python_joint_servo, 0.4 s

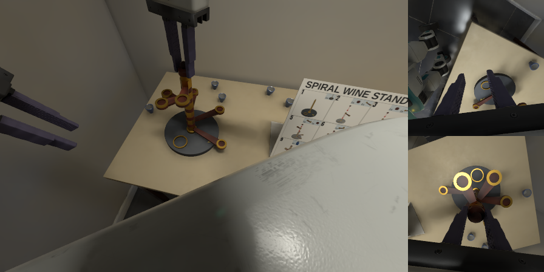R joints 128 21 -120 82 127 -83 110, 495 -121 310, 0 0 -100, 88 48 0, 35. L joints 84 54 -65 107 103 -96 -37, 430 194 259, -1 -29 -96, 100 -4 0, 47. Torso joints 390. Base. Head -23 57. Camera 134 -27 545, 50 -21 -84, -39 -92 0
right.servo_j([2.243, 0.372, -2.092, 1.434, 2.224, -1.455, 1.926])
right.gripper.move(0.035)
left.servo_j([1.468, 0.945, -1.141, 1.870, 1.806, -1.684, -0.642])
left.gripper.move(0.047)
torso.move(0.390)
base.move(0.000, 0.000, 0.000)
head.move(-0.400, 1.000)

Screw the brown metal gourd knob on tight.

right.servo_j([2.312, 0.331, -2.205, 1.434, 2.318, -1.396, 2.539])
right.gripper.move(0.000)
